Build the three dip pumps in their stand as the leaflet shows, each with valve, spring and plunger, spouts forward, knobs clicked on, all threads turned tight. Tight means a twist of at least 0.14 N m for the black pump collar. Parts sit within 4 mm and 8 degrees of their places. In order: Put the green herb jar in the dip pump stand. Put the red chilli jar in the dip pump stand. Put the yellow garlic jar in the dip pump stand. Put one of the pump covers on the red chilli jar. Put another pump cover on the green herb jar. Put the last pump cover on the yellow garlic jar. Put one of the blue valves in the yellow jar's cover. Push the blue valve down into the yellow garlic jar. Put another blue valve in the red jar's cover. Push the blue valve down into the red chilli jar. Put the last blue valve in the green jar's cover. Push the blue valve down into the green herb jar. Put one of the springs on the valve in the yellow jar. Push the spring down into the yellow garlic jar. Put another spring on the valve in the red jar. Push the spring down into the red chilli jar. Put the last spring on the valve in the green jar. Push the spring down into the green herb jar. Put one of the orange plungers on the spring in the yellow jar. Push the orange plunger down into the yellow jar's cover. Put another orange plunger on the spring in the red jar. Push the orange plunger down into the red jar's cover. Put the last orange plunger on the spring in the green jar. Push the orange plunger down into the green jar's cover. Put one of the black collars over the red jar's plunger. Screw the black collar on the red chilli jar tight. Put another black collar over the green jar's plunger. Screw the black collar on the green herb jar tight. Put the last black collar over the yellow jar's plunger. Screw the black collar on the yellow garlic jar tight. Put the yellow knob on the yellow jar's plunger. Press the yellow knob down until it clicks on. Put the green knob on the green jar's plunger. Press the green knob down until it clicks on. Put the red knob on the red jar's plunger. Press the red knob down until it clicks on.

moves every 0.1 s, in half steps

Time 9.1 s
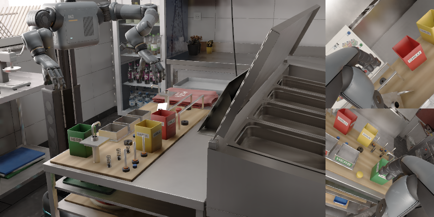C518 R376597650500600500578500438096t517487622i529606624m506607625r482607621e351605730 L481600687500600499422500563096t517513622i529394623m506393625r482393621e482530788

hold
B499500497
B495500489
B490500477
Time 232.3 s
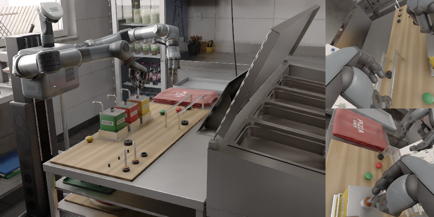C518 R466613694495600502584504555003t517536623i524556625m506555625r487541560e384566616 L509601717500600500486500599036t517479624i526427624m506427624r487460567e446565804

Rt499485501i502518500m500519500r500499506
Rr500499505
Rm500505500
Ri500501500
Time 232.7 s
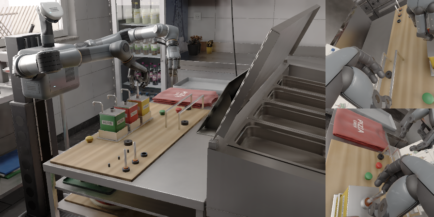C518 R466613694495600502584504555035t516521624i526573625m506573625r487540566e384566616 L509601717500600500486500599036t517479624i526427624m506427624r487460567e446565804

hold
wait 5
R500498500
R500488500
R500478500
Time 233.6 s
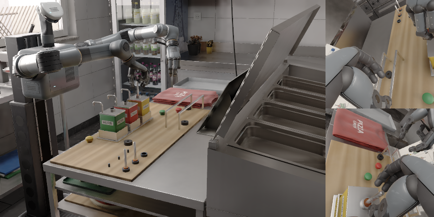C518 R467611694495600502584504555036t516520624i526573625m506573625r487540567e384566616 L509601717500600500486500599036t517479624i526427624m506427624r487460567e446565804

R500470500
R500466500
R498466497
R494468494499500498500
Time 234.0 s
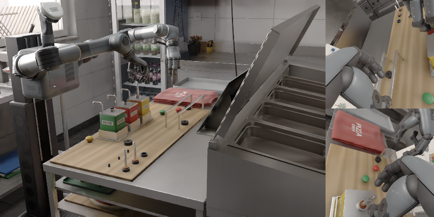C518 R466604694495600502584503555036t516520624i526573625m506573625r487540567e384563617 L509601718500600500486500599036t517479624i526427624m506427624r487460567e446565804

R489476485498500497500
R483488478497500495500
R479494475499500494500
R482496476499500494500
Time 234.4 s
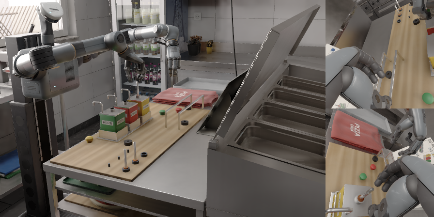C518 R463602689499600500584501555036t516520624i526573625m506573625r487540567e379562613 L509601717500600500486500599036t517479624i526427624m506427624r487460567e446565804

R489498485
hold
hold
hold
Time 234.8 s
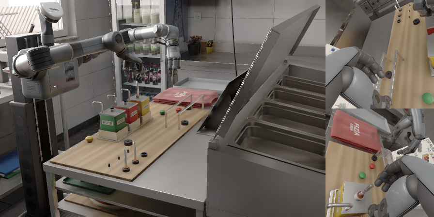C518 R462602688500600500584500555036t516520624i526573625m506573625r487540567e377562612 L509601718500600500486500599036t517479624i526427624m506427624r487460567e446565804

hold
R497506502
R496514505
R498520504
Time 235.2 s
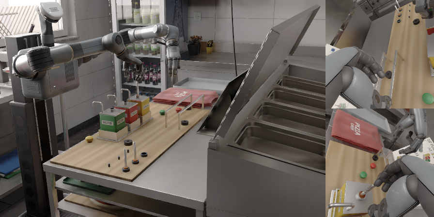C518 R462603689500600500584500555036t516520624i526573625m506573625r487540567e377563612 L509601717500600500486500599036t517479624i526427624m506427624r487460567e446565804

R500520500e499502498
R501520495
R500528493
R500536493
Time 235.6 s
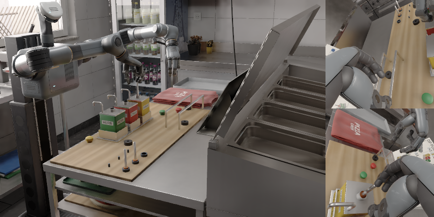C518 R462606689502600501584498555035t516520624i526572624m506573625r487540567e377563611 L508601718500600500486500599036t517479624i526427624m506427624r487460567e446565804

R501538495
R500538496i500502501
R498536497
R500536496
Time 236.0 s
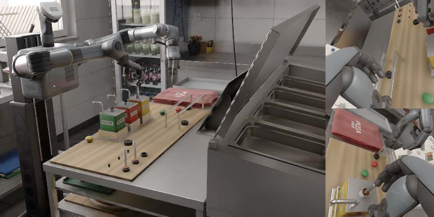C518 R462610688502600501584498555036t516520624i526573625m506573625r487540567e377566611 L509601718500600500486500599036t517479624i526427624m506427624r487460567e446565804

R500536496
hold
hold
hold
R502506499t501505500i500495500m500495500
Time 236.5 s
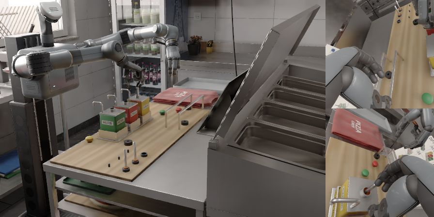C518 R462611688502600501584497555036t516520624i526573625m506573625r487540567e377567610 L509601718500600500486500599036t517479624i526427624m506427624r487460567e446565804

R503490498
R508478477498502504500t500502500i500498500m500499500
R509474451t500506499i500498500m500498500r500500499
R505490424498504501500t500501500m500499500r500501500e463494480
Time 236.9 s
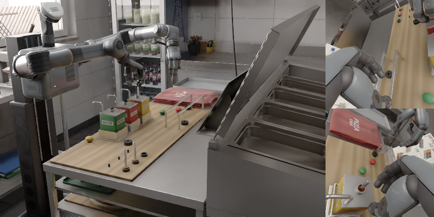C518 R463608683500600500584500554028t517525624i526570625m506570625r487540567e375565610 L509601718500600500486500599036t517479624i526427624m506427624r487460567e446565804

R503508404498506501500r500501500e457500477
R503516397r500500501e457506477
R506518398500504500500t500499500
R504520399498504501500r500499500
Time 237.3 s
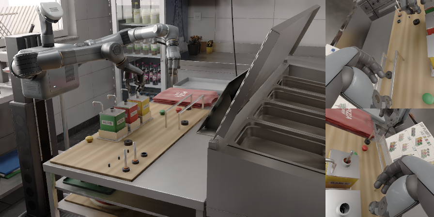C518 R464610662500600500586500551026t517526624i525568625m506568625r487540567e366566605 L509601717500600500486500599036t517479624i526427624m506427624r487460567e446565804

R504520399498506501500
R502518400
R504518399500504500500
R504518399498506501500e480506493
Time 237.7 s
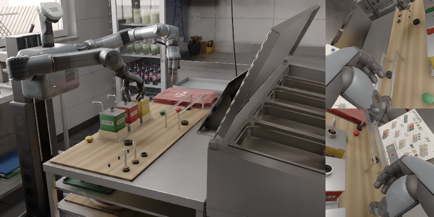C518 R465614640499600500587501548026t517525624i525568625m506568625r487540567e359570602 L509601717500600500486500599036t517479624i526427624m506427624r487460567e446565804

R504518399e488504495
R505516400498504501500e491508496
R504518399500506500500e498512497
R502520400500506500500e501516497
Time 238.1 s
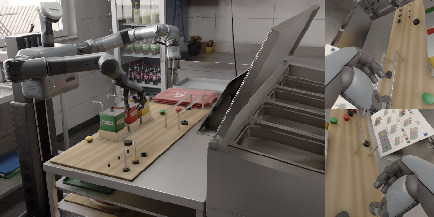C518 R466618618498600499589502545026t517525624i525568625m506568625r487540567e357571601 L509601718500600500486500599036t517479624i526427624m506427624r487460567e446565804

R504520399498504501500e507516500
R504520399498504501500e515512503
R505518400498504501500
R503518401498504501500
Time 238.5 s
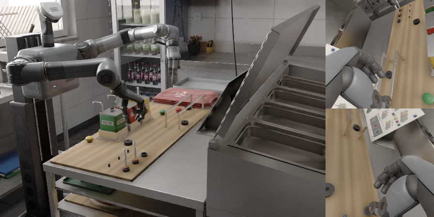C518 R466622596498600499590502542026t517525624i525568625m506568625r487540567e360575601 L509601717500600500486500599036t517479624i526427624m506427624r487460567e446565804

R503520401498506501500
R503524404
R502528416499504498500
R501536449
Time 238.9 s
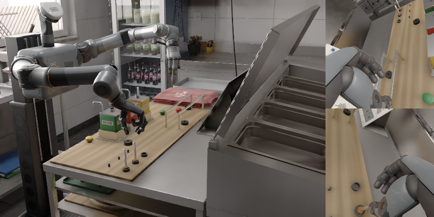C518 R467627575498600499592502540026t517525624i525568625m506568625r487540567e369579605 L509601717500600500486500599036t517479624i526427624m506427624r487460567e446565804

R499538482
R499524498
hold
hold
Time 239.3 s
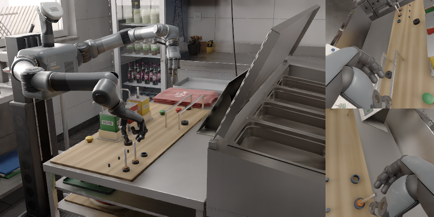C518 R467633573498600499592502539026t517525624i525568625m506568625r487540567e370582605 L509601717500600500486500599036t517479624i526427624m506427624r487460567e446565804

hold
R504506502
R506514506501500497500
R504524507502500496500
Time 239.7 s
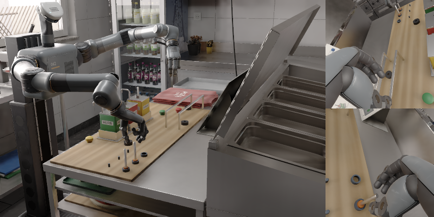C518 R468635574499600499592501539026t517525624i525568625m506568625r487540567e370582605 L509601717500600500486500599036t517479624i526427624m506427624r487460567e446565804

R501528502e497506499
R500530500
R500526500
R500522500
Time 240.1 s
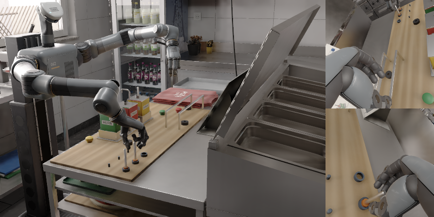C518 R468641574500600500592500539026t517525624i525568625m506568625r487540567e371585605 L509601717500600500486500599036t517479624i526427624m506427624r487460567e446565804

R500516500
hold
hold
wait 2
Rt500503500i500497500m500497500
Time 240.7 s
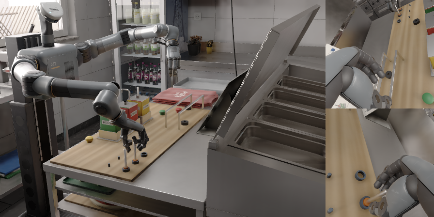C518 R468642574500600500592500539026t517525624i525568625m506568625r487540567e371586605 L509601717500600500486500599036t517479624i526427624m506427624r487460567e446565804

Rt500506500i500495500m500495500
Ri500495500m500495500
Rt500505500i499495500m500495500
Rt500505500i500495500m500495500
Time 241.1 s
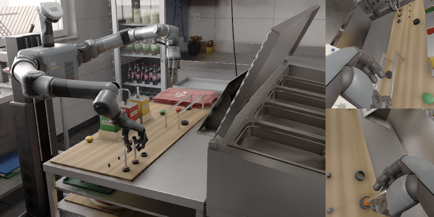C518 R468642574500600500592500539014t517532624i525562625m506562625r487540567e371586605 L509601717500600500486500599036t517479624i526427624m506427624r487460567e446565804

Rt500505500i499495500m500495500
Rt500505500i499494500m500495500
Rt500505500i499494500m500495500
Rt500505500i499494500m500495500
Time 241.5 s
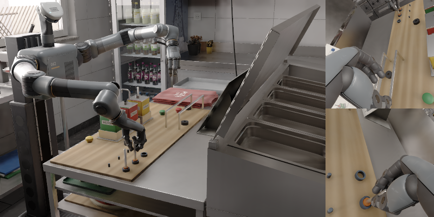C518 R468642574500600500592500539002t517537624i524556625m506556625r487540567e371586605 L509601717500600500486500599036t517479624i526427624m506427624r487460567e446565804

Rt500505500i500495500m500494500
Rt500504499i500498499m500499499r500500499
Rt501507497i500497498m500498498r500500497
hold
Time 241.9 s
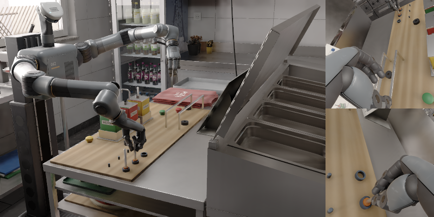C518 R468642574500600500592500539000t517539624i524554625m506556625r487540565e371585605 L509601717500600500486500599036t517479624i526427624m506427624r487460567e446565804

Rt501509497i500494499m500494498r500500497
Rr500500497
hold
Rr500500497
